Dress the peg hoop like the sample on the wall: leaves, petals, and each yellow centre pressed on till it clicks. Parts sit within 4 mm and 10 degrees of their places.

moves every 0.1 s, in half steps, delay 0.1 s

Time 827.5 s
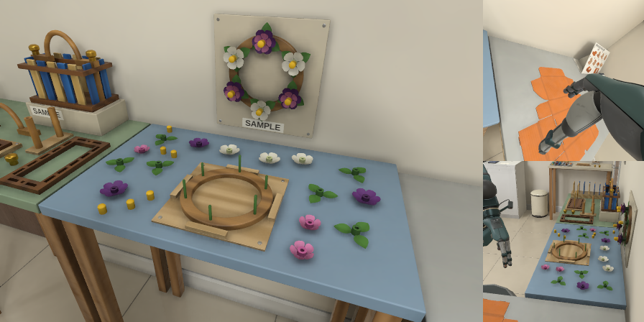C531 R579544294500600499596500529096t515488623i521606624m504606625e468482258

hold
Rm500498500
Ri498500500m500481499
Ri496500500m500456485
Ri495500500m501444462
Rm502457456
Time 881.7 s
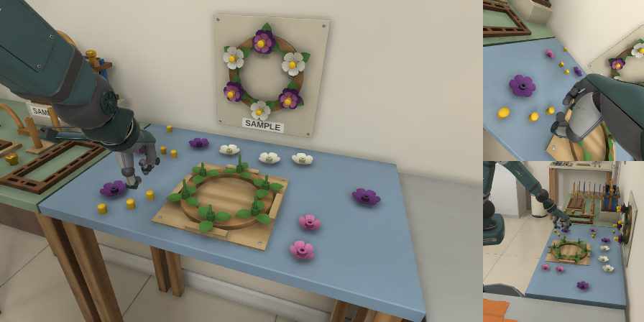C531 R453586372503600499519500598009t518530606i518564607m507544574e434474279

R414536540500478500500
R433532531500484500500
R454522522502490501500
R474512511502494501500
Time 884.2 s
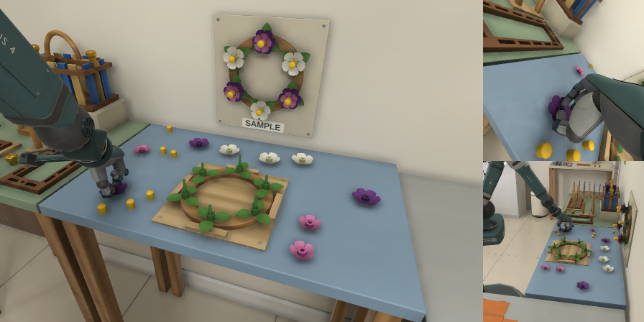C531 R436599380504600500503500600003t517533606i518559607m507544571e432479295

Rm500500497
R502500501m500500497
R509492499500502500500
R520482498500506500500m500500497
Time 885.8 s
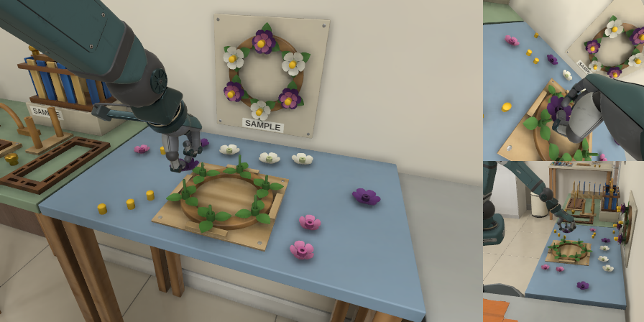C531 R477578373503600499538500592003t518533606i519559608m507544565e438475281

hold
hold
R501500498
hold
R501500498
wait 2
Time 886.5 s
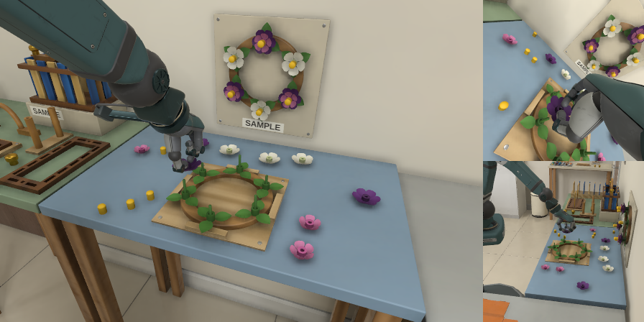C531 R478578373503600499538500592003t518533606i519559608m507544565e438474281

hold
R494510489
R491522481
R491524485t501502499i500497498m500501500
R496522494499502502500
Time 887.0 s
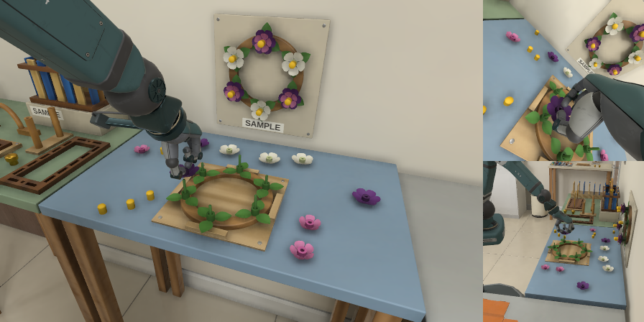C531 R477581370503600499538500592003t518533606i519559608m507544565e438474280

R501522498500506504500
R501522498503514508500m500500501
R502518496507522514500
R502514496510530517500
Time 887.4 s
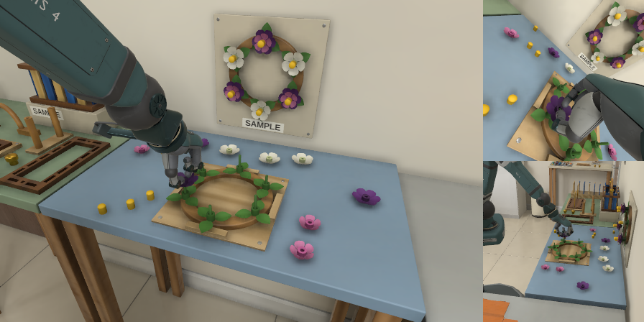C531 R477586370499600500544500590003t519533606i518558608m507544565e439475282

R502512496514532519500
R501510498514532519500
R501512498516532520500
R502512496516532518500
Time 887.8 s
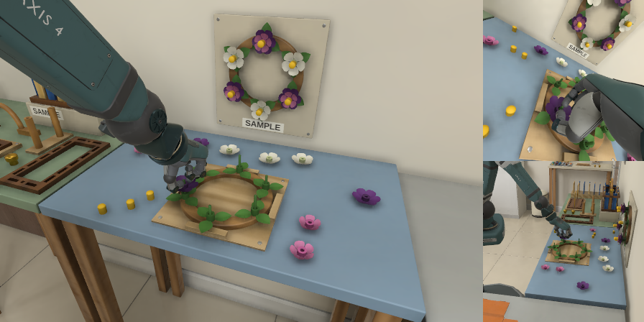C531 R476588370486598512564500577003t518533606i518558607m507544566e440475283

R502514496515526515500
R501512498512520512500
R501508498508512508500
hold
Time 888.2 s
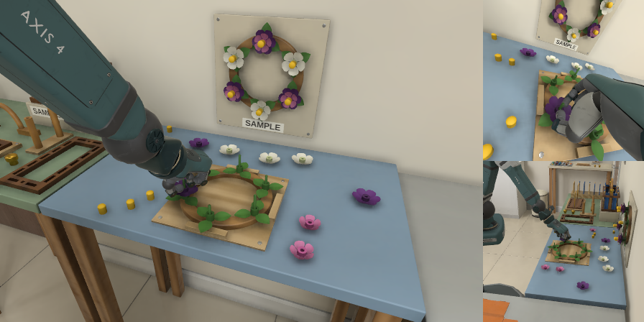C531 R476591370479595524577500564003t518533606i518558607m507544566e441476284

hold
hold
Rt499501500i500498500
R500500500t500499500i500499500
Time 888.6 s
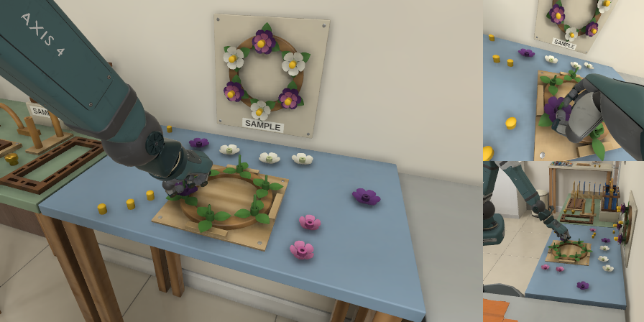C531 R476591370479595525577500564003t518533606i518558607m507544566e441476284

Rt500498500i500502500
Rt501497500i500503499
Rt500499500i499504500m500500502
Rm500499505
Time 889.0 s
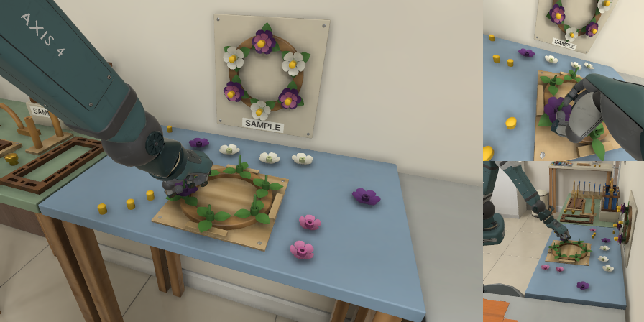C531 R476591370479595525577500564006t519531606i518560607m507544566e441476284

R500488500m500500506
R500466500t499500500m500500505
R497450512498496499500t499499500i500502500
R491450531497490497500m500500502
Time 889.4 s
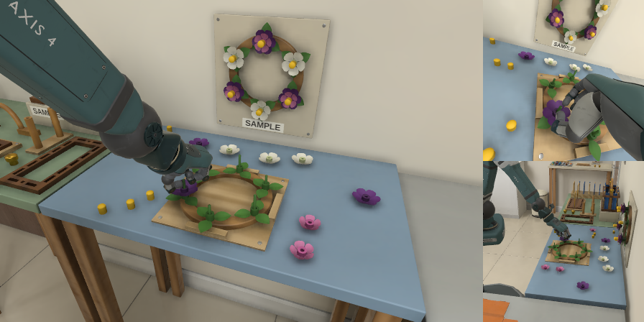C531 R476586370479595525577500564007t518531606i518562608m507544572e440475282

R484470560493482495500t500499500
R477498586492474492500m500500502
R475522602491470490500
R476534605491470490500
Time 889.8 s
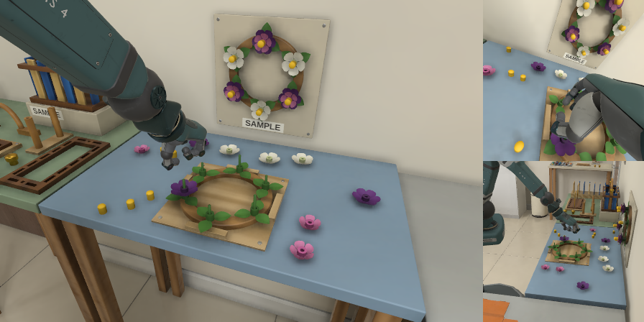C531 R473582384480597517567500575009t518530606i518564608m507544574e440476285

R482534605493472491500
R492530607494476489500
R504526610494476489500
R512524611495478487500
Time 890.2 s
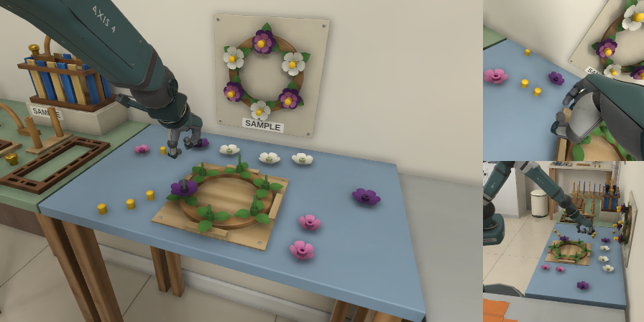C531 R470589406486599508551501586009t518530606i518564608m507544575e444484304

R519520605496480488500
R522516598498484490500
R521512580499490493500
R517508557
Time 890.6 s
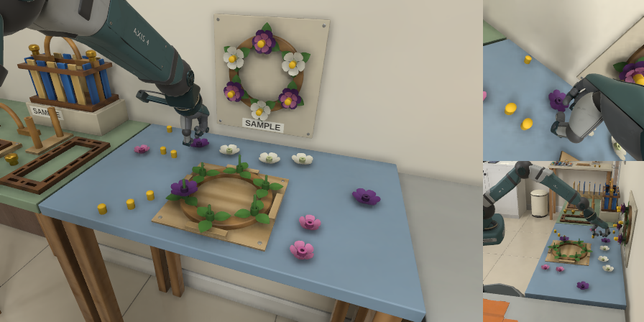C531 R475593427492600502539501592009t518530606i518564608m507544575e448498321

R512504533
R507502514503500499500
hold
hold
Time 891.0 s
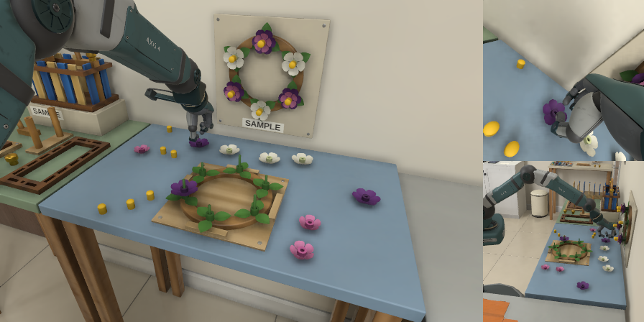C531 R477594433493600502538500593009t518530606i518564608m507544575e449505327

hold
R498512499
R497522501
R497526501
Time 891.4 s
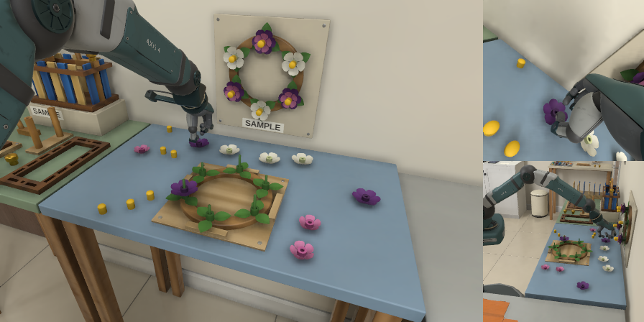C531 R477595433494600503538500593009t518530606i518564608m507544575e449505327

R499522502
R500512500
hold
hold
